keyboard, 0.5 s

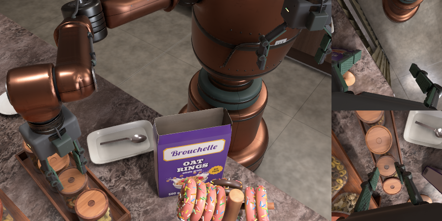R -223 641 400, 0 100 0, 72 0 70, 50. L 304 514 633, 0 100 0, 99 0 15, 138. Camera 783, 0 73 68, 100 0 0

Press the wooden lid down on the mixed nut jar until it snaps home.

R> f21
